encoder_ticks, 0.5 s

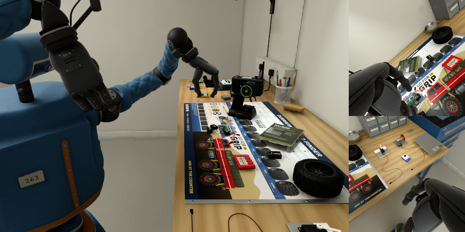R joints 141 7 -77 78 -65 96 -72, 440 90 1176, -35 48 -81, 84 -23 -50, 24, tips 17 18 123, 26 73 124, 6 44 74, -13 41 67. L joints 76 104 -19 121 86 -106 55, 368 523 1085, 0 0 -100, -76 -65 0, 17, tips 17 -22 123, 25 -68 124, 6 -43 75, -13 -40 66. Torso joints 209. Camera 907 -133 1333, -69 63 -37, 68 73 -3
3648,2125,1174,2938,1303,3135,1225,24,17,18,123,26,73,124,6,44,74,-13,41,67,2916,3226,1828,3419,3024,839,2675,17,17,-22,123,25,-68,124,6,-43,75,-13,-40,66,209

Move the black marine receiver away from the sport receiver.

3571,2168,1173,2965,1366,3075,1386,28,17,15,124,26,76,125,6,44,75,-13,41,67,2920,3363,1620,3466,2955,956,2851,19,17,-21,123,26,-70,125,6,-44,76,-13,-40,67,208
